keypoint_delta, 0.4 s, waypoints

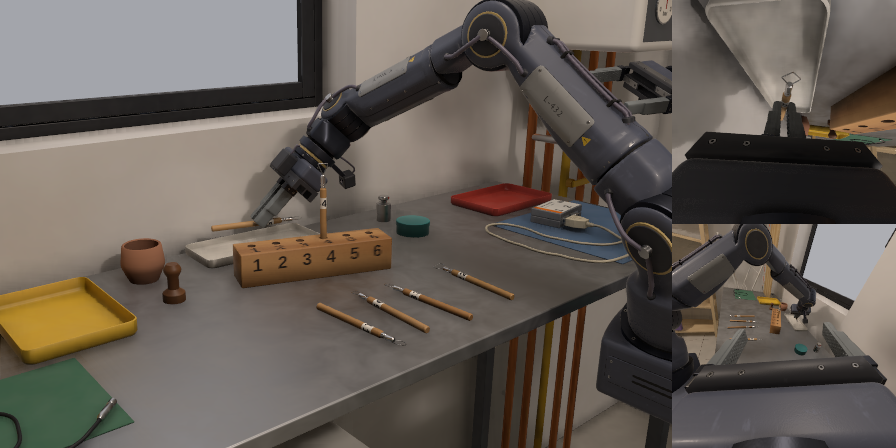R 451 138 1175, -96 7 -28, -29 -31 91, 110. L -125 340 1129, -65 73 -20, 40 11 -91, 8. Camera 397, 0 30 95, 100 0 0

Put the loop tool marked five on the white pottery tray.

R500500500500500500500500500 L499511500495498507502500492
